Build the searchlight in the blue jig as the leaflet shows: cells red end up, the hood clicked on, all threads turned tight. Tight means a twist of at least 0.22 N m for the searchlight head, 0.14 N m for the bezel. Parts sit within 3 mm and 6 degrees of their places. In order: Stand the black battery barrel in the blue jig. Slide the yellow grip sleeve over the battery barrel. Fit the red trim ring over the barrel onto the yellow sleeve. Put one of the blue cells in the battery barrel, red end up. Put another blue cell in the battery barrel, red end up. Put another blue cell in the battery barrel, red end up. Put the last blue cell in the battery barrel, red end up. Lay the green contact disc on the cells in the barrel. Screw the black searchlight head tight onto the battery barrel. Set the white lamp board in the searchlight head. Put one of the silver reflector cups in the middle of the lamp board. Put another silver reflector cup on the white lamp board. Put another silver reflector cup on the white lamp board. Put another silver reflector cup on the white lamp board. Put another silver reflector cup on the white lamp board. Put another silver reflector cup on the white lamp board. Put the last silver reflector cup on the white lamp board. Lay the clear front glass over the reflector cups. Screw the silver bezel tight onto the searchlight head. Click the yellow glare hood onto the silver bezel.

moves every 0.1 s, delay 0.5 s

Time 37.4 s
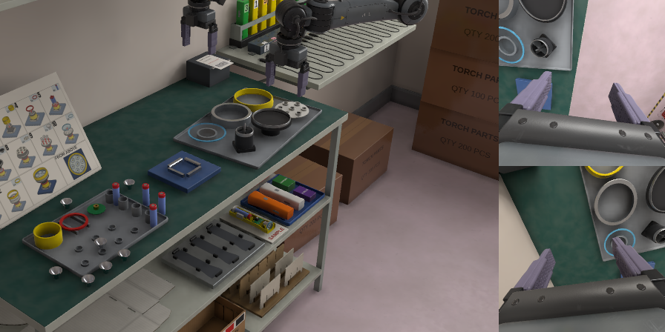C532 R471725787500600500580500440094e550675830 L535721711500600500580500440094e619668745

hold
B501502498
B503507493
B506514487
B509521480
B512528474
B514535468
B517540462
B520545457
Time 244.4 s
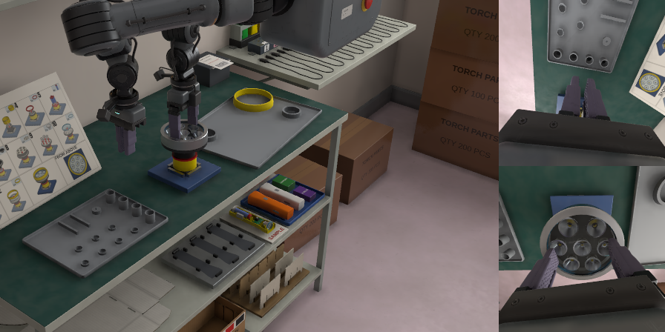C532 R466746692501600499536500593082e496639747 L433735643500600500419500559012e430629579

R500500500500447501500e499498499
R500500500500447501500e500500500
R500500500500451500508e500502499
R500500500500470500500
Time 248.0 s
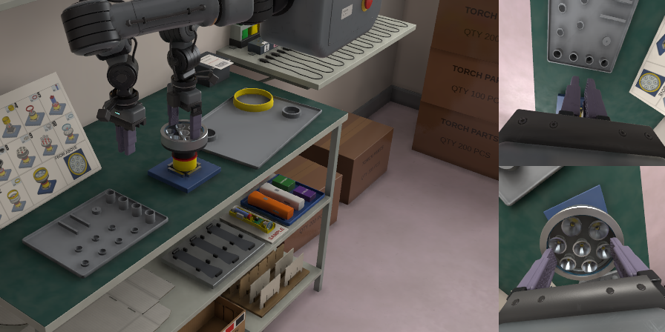C532 R466746692500600500565500424087e500650750 L433735643500600500419500559012e430629579

hold
R500500500500501499497
R500499499500500499504
hold
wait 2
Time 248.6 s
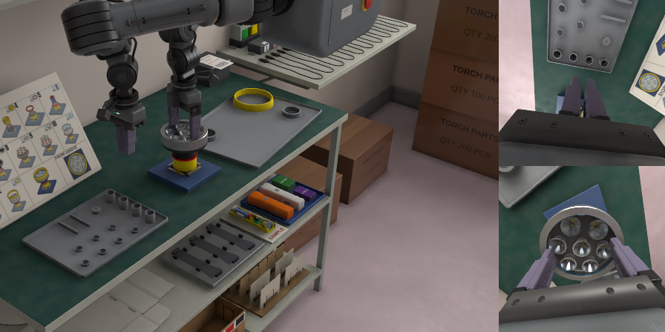C532 R466746692500600500563500423084e501650750 L433735643499600500419500559012e430629579

hold
hold
R500492500e497489501
R501486503500499501500e496481505
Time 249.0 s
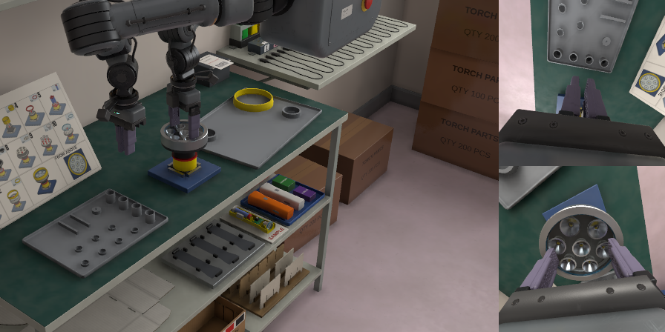C532 R466746692501600499563499422082e501650750 L433735643499600500419500559012e430629579

R507487518500493501500e502480519
R515493535500487500460e511486534
R520498546500483499460e518489542
R522501549500481500460e522487544
R522502550500481500460
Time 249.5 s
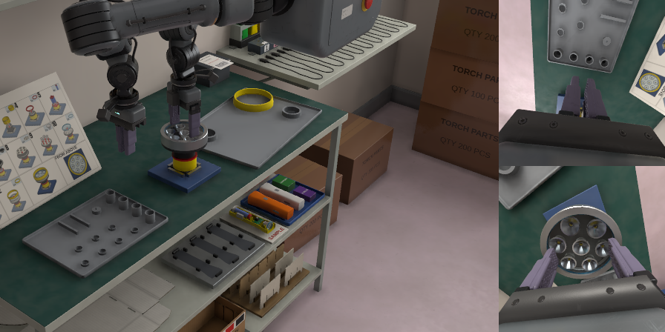C532 R466743692500600499563499423082e500646751 L433735643499600500419500559012e430629579

R521504550500481500465
R521505550500481500500
R522505550500481500500
R522506549500481499500e531487531
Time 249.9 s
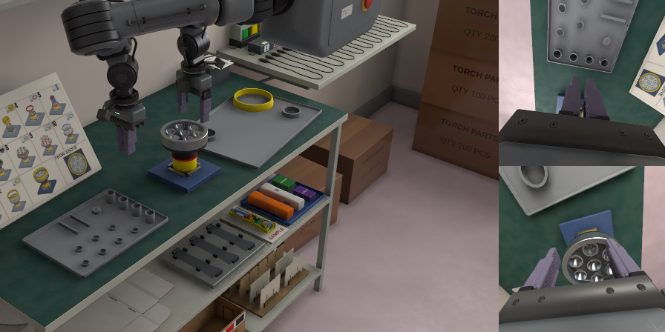C532 R473742707500600499578499437068e504641763 L433735643500600500419500559012e430629579

R521506549500480500500e531487527
R521506549500480500500e534490526
R522507550500481500500e539497525
R522508549500481500500e542502523
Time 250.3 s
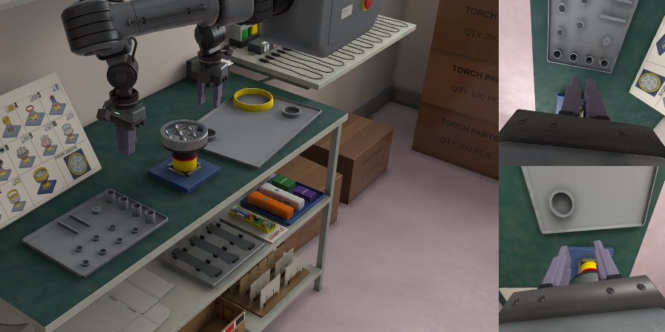C532 R483743729500600499592500462032e517637780 L433735643500600500419500559012e430629579

R521508549500481500500e543504520
R521509549500480500500e541504516
R521509550500480500500e540504513
R521510549500481500500e538505510
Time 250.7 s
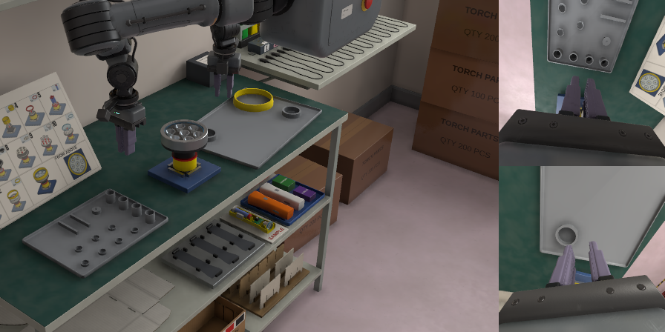C532 R493746751500600499600499491026e531632792 L433735643500600500419500559012e430629579

R521511549500481500500e536509507
R521512548500480500500
R522513548500480501500
R520514548500480501500e521504502
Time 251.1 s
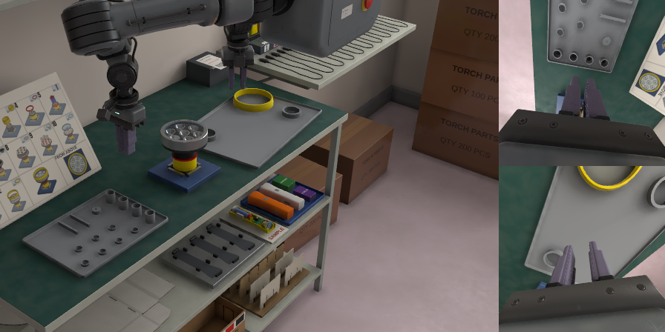C532 R503750772501600499598499520026e550633801 L433735643499600500419499559012e430629579

R521516548500481500500e516508500
R520519546500481500500
R518522543501481500500e503512498
R513524532501484501500e499515497
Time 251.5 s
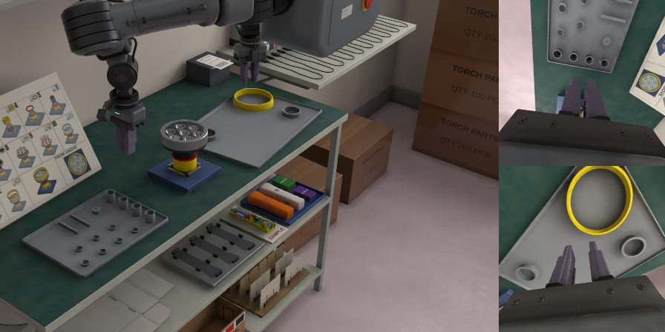C532 R513755794501600499588500548026e565636804 L433735643500600500419500559012e430629579

R509523519500488501500
R504514509500493500500
hold
R499500500
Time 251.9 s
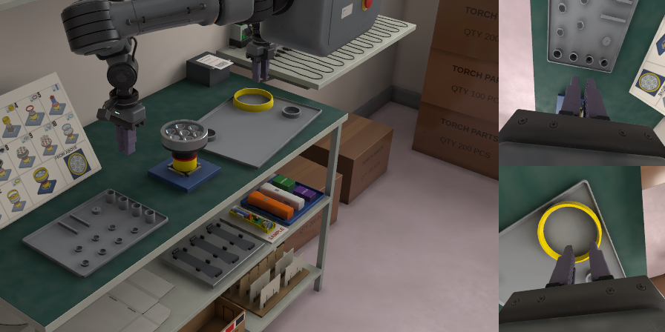C532 R522762814501600499571500571026e572638804 L433735643499600500419500559012e430629579

hold
R500501499501500500496
R500508498501500501500
R501515497501500501500
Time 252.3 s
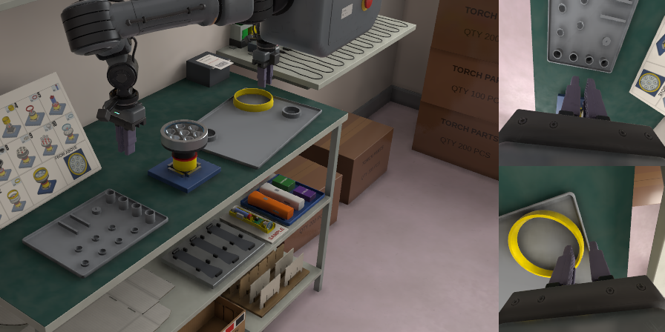C532 R526770822501600499559501581026e570644803 L433735643499600500419500559012e430629579

R501517497
R499515498
R499509500
hold
hold
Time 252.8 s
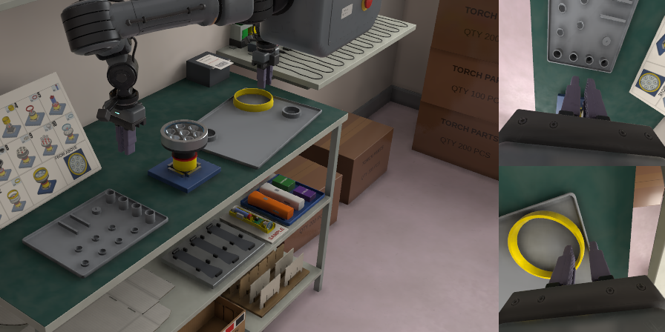C532 R525772821500600500559500581026e570645802 L433735643499600500419500559012e430629579

R501500500500500500478
hold
hold
hold
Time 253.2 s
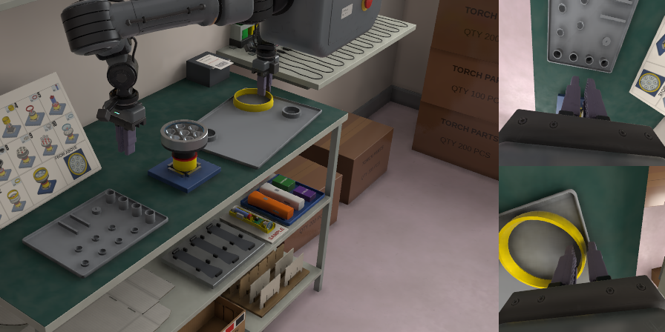C532 R525778820500600500559500581022e567649801 L433735643499600500419500559012e430629579

hold
hold
R500490500
R499478497
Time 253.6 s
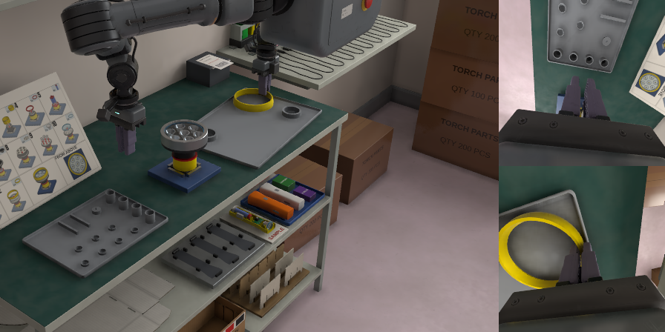C532 R526778821500600500559500581007e567649801 L433735643499600500419500559012e430629579

R494470488
R489468475499500500500
R484471464
R482475458499500500500
R482479455498500501500
R481480454e491492501
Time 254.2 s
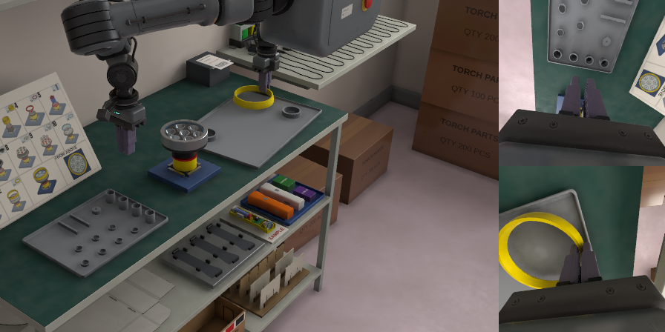C532 R525773820500600501559500581007e570645802 L433735643500600500419500559012e430629579

R481482453
R480483453499500500500
R480484452498500500500
R480484453
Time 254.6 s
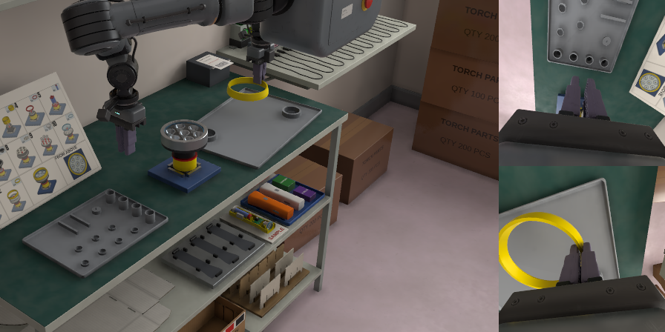C532 R519760806499600500559500581007e573639804 L433735643500600500419500559012e430629579

R481485453499500500500
R480486452499500501500e470500493
R480488452498500501500e466500490
R480488452
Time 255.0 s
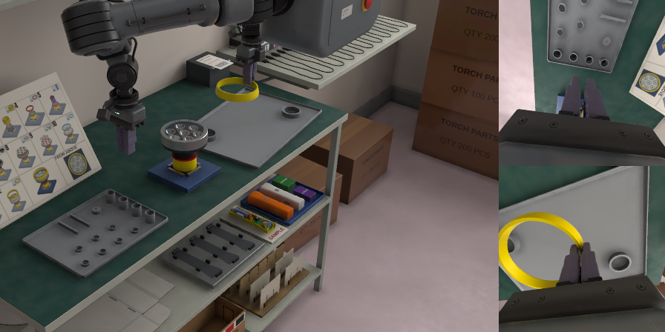C532 R510752786498600498559502581007e567637804 L433735643499600500419500559012e430629579

R480488452
R480489452499500500500
R480489451498500500500
R481490451
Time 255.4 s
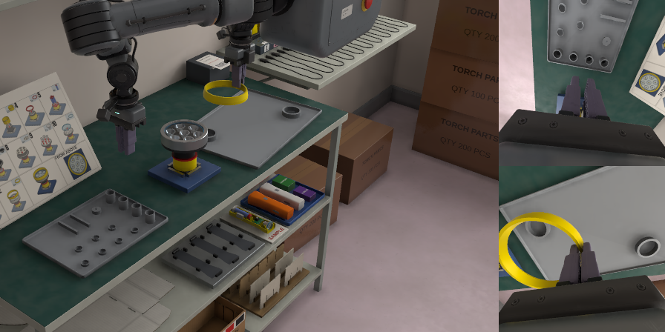C532 R501745765498600497559504581007e556638802 L433735643499600500419500559012e430629579

R480492451499500501500e462503473
R479494451499500501500e463504470
R480496451499500501500e465505467
R481500452e468506466
